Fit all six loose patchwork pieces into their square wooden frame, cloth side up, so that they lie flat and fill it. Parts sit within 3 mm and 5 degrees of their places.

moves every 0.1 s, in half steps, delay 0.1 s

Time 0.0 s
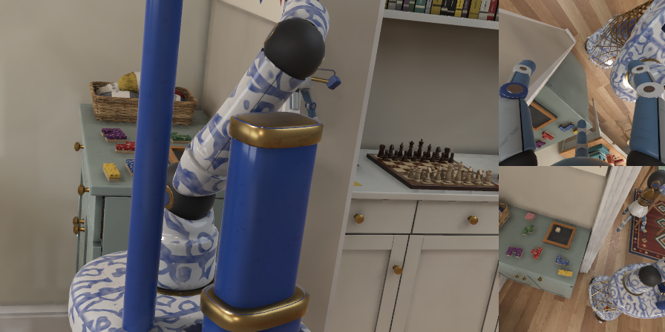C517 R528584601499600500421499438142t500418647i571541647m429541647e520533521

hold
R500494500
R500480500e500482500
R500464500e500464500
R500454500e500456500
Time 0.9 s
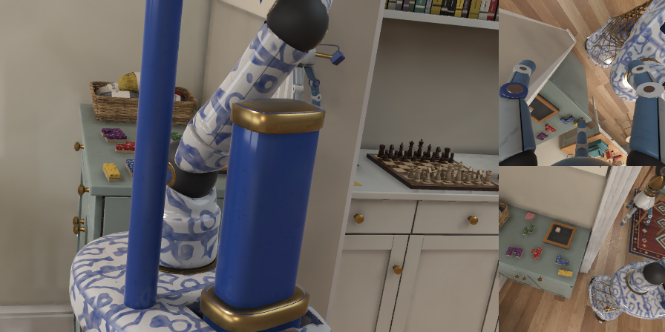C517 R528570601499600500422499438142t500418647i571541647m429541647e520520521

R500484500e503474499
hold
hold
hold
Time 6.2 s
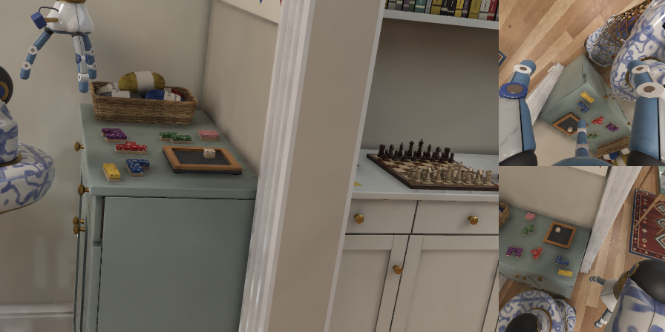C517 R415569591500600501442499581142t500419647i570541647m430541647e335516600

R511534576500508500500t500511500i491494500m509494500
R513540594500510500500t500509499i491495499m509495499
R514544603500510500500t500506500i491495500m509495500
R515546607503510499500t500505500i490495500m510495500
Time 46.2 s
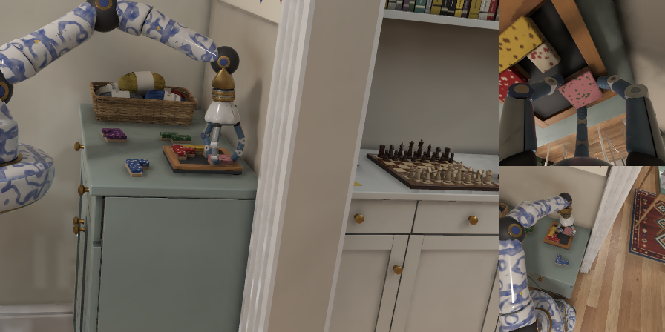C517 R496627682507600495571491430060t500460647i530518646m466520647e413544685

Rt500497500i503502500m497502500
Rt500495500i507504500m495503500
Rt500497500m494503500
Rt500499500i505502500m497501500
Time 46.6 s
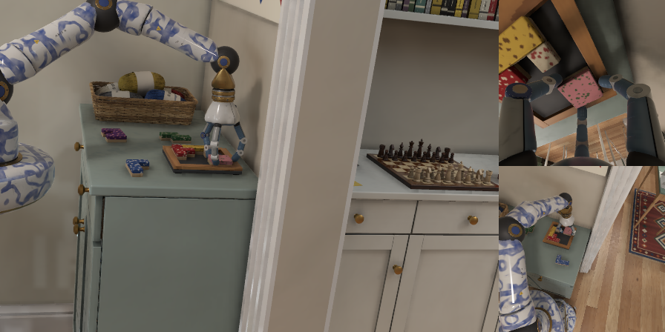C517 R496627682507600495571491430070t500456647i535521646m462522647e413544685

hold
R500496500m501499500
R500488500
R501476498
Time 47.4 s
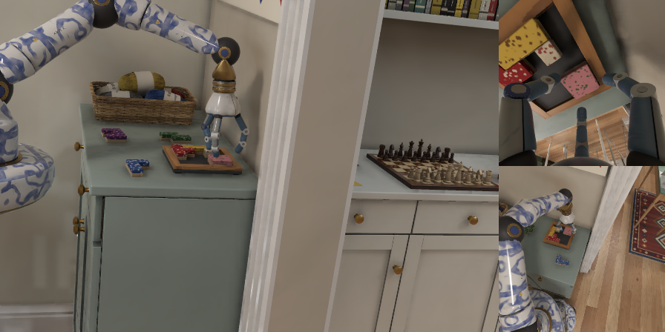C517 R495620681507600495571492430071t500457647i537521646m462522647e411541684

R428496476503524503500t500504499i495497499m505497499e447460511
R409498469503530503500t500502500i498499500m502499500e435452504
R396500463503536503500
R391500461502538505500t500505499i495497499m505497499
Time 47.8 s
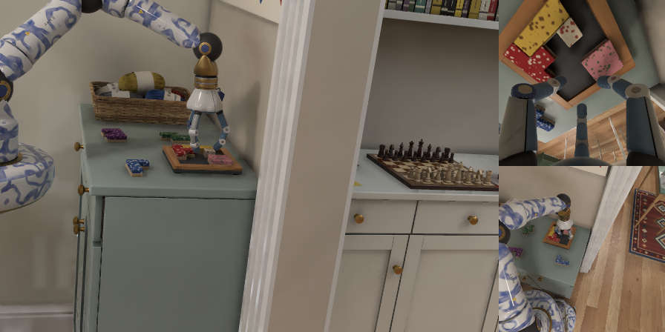C517 R481619677506600497558494419054t500465646i530517646m469518646e400532685

R388500462502538505500t500501500i500500501m500499500
R396500465502534505500t500504499i496498499m504497499
R406502466502532507500t500499501i501500501m500500501e442468483
R425508473502526507500
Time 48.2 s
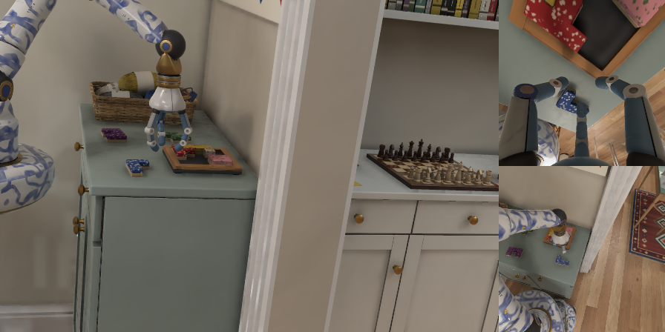C517 R455619668503600500531499405047t500469646i527516646m472516646e381518680

R443512482501520504500
R462514486499514504500
R479514493
R492512497499502502500
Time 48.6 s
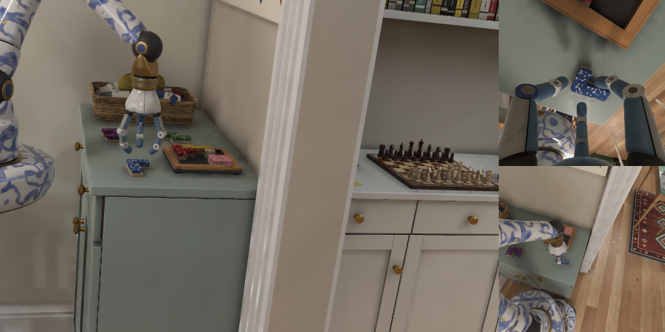C517 R444621664501600501519500402049t500468647i528516647m472516647e376516678

R496508499
hold
hold
hold
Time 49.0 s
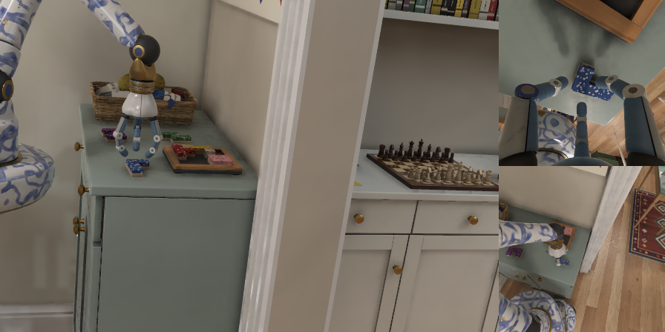C517 R443623664500600500518500402049t500468647i528516647m472516647e376517678

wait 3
R498508495
R493516491498502499500
R494524494
R498526499501500498500t500503500i497499500m503499500
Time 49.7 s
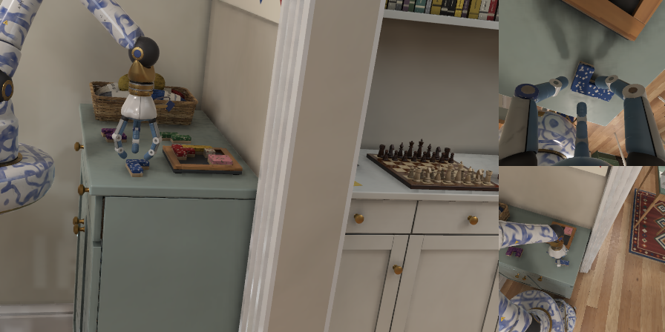C517 R443625663500600500517500402049t500468647i528516647m472516647e377517679

R500522500t500504499i495498499m505497499
R500514500t500502500i498499500m502499500
R500506500500500500500
hold
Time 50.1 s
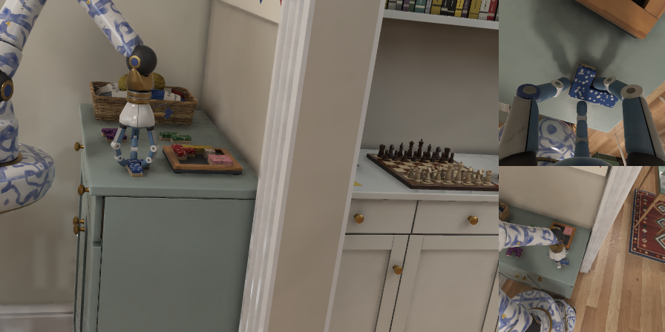C517 R442630663501600500517500402042t500471646i525514647m475515647e379518680

hold
Rt500503500i497498500m503498500
Rt500506500i495497500m505497500
Rt500506500i495497500
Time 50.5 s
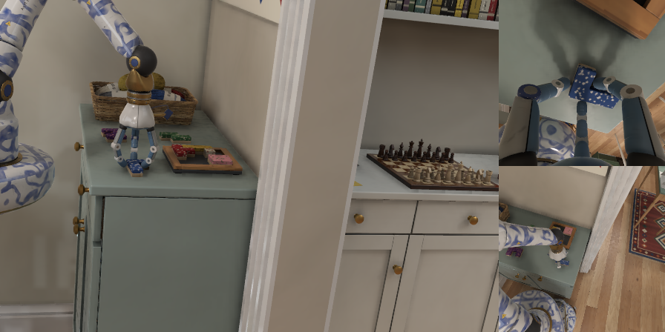C517 R442630663500600500517500402040t500472647i524514647m476514647e379518680

Rt500502499i497499499m502499499
Rt500503498i495497498m505497498
hold
Rt500504499
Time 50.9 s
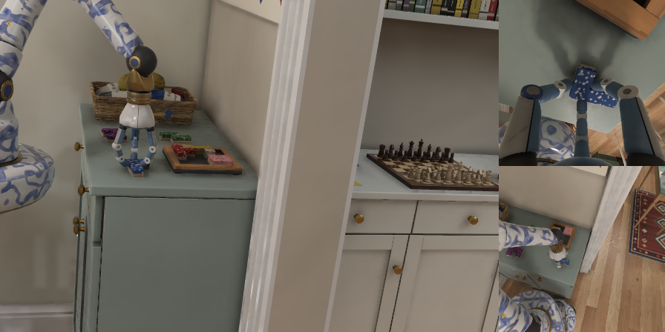C517 R442630663500600500517500402032t500475646i521512647m479512646e379518680

hold
hold
R500492500i496497498
R500482500
R500468500
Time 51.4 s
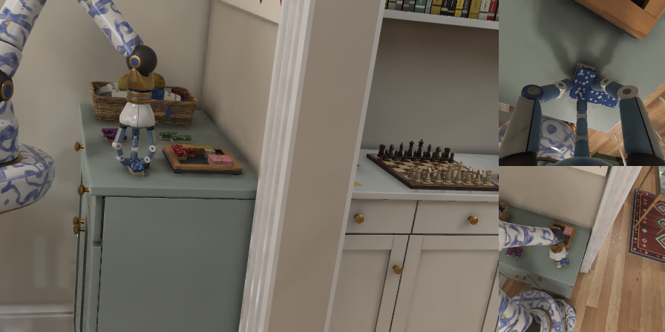C517 R442628663501600500517500402032t500476646i521512646m479512646e378517679

R502458501500498500500
R508454503500488500500
R514458507499476502500t500504499m504498499
R526470516499460502500
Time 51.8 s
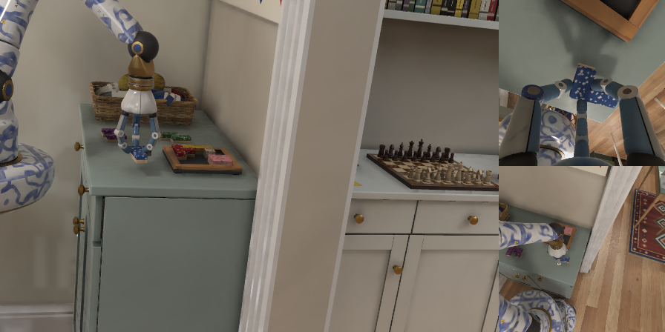C517 R443620663501600500523500403032t500476646i521512646m479512646e375515676

R535482521500444500500
R542492524502432501500i495496498e530506498
R546498527502426501500
R547500528502424501500
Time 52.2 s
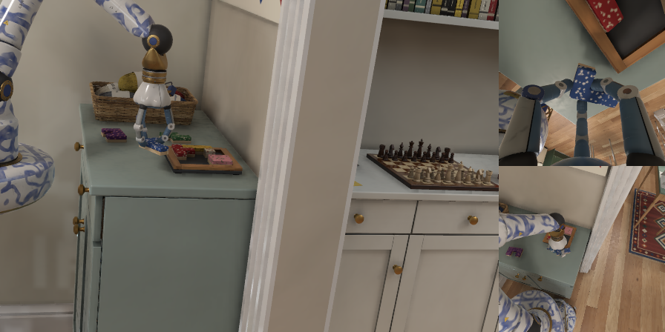C517 R453617669500600500568500427032t500476646i521512646m480512646e381516675

R547500528503424499500
R547500528503424499500
R547498528503422499500
R547498528503422499500
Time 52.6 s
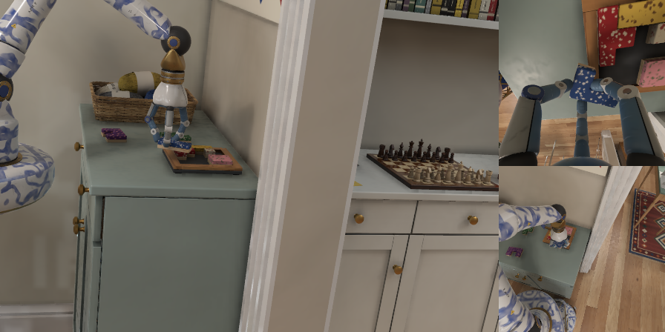C517 R462617674499600500595501469032t500476647i521512646m480512646e388518675

R546500527503422499500
R546500527503424499500e535520502
R548500526503422499500e537522503
R547500528503424497500
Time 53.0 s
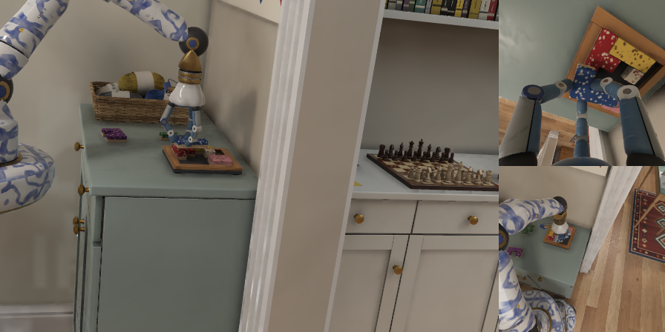C517 R472617680499600501596501527032t500476647i521512646m480512646e396522674

R547498528503422497500
R546498527501424498500
R546500525501424498500
R547500528503422497500
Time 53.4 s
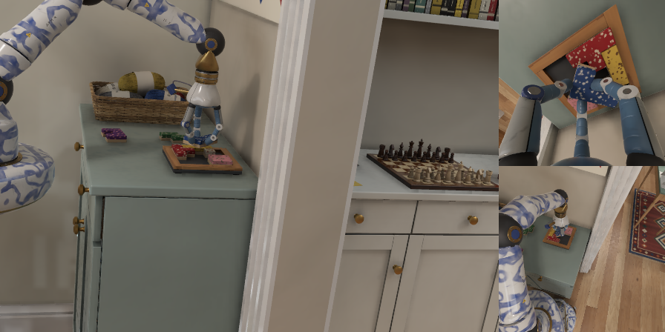C517 R482617686499600501565500576032t500476647i521512646m480512646e405527674

R547500528503424497500
R542500524503430499500m504497498
R538504520503440499500
R528506516503454499500
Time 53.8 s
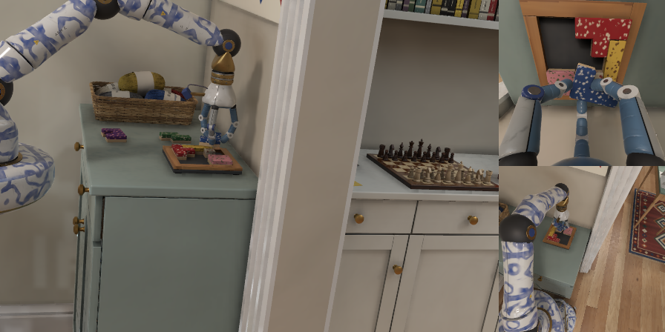C517 R493617691499600502511498599032t500476647i521512646m480512646e416536672

R519510511501468498500
R513510507501480498500
R505508504501490498500
R502506501
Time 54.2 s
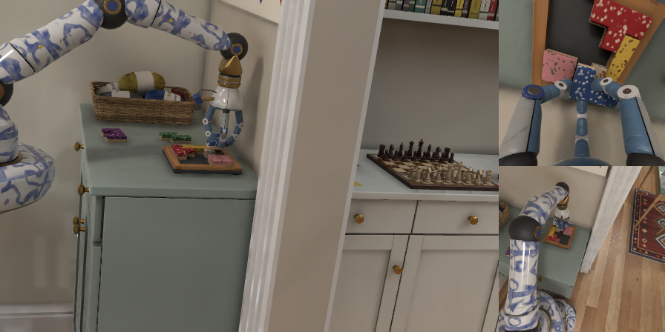C517 R496619693499600502494498600032t500476647i521512646m480512646e419540672

hold
hold
hold
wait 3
R499504502499502497500
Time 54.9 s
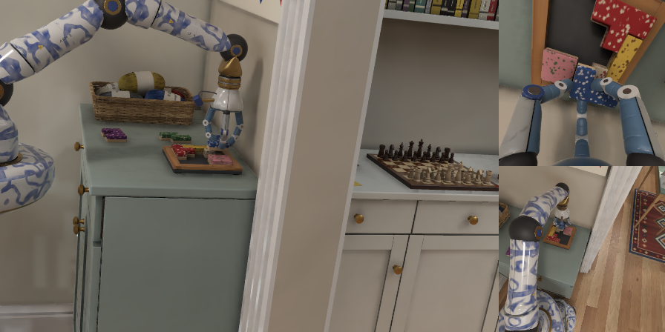C517 R496620693499600502494498600032t500476647i521512646m480512646e419540672

R499508502495504496500e492504516
R500508500
R500508500
R500508500
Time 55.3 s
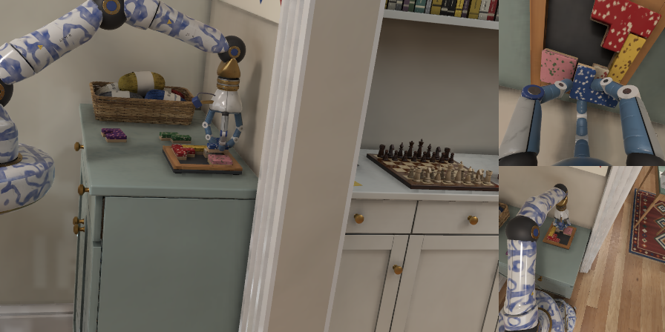C517 R496621693501600500495500600032t500476647i521512646m480512646e418541674

R500510500
R498510499
R498508499
R498502499
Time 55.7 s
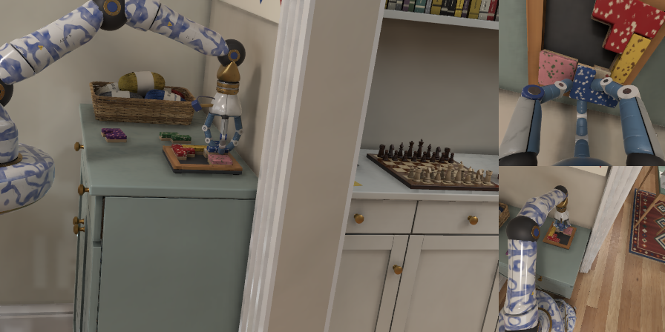C517 R496623693501600500495500600032t500476647i521512646m480512646e419541674

Rm503497499
hold
hold
hold
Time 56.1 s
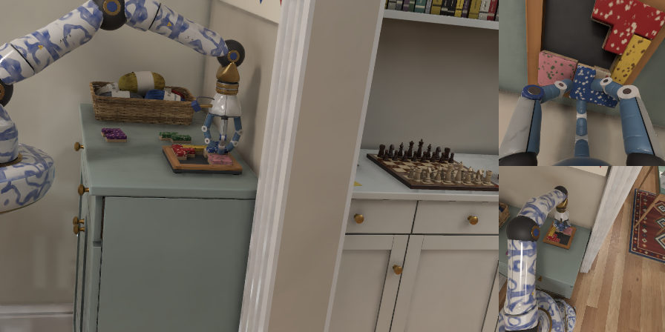C517 R496624693501600500495500600032t500476647i521512646m479511646e418541674

R500500500t500502499i498498499m502499499
Rt500499500i500499500m500501500
Ri501501500m499501500
Rt500499500i501501500m498501500
Rt500498500i502501500m498501500
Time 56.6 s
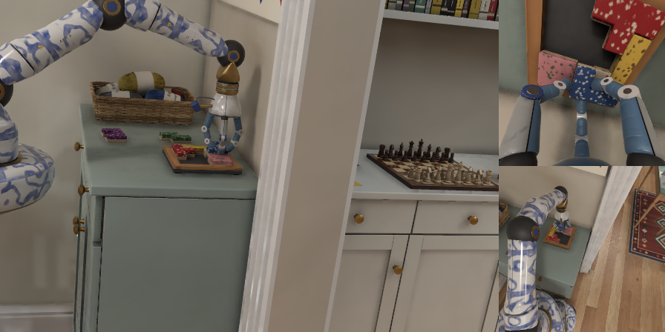C517 R496624693501600500495500600034t500474647i522512647m478512647e418541674

Rt500497500i503501500m497501500
Rt500496500i504502500m496502500
Ri503502500m497502500
Rm498502500
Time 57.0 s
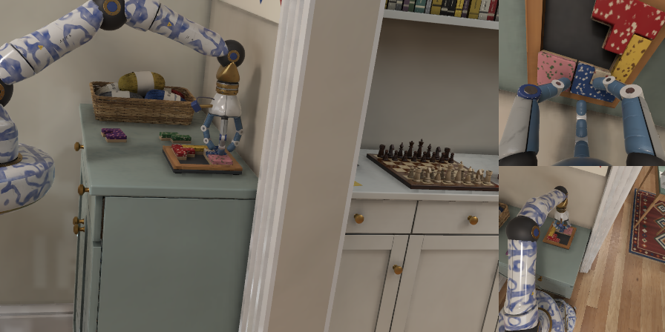C517 R496624693501600500495500600042t500471647i525514647m475514647e418541674

hold
R500496500
R500488500
R490480503500496500500t500495500i505503500m496503500
R475478510500492500500t500494500m495503500
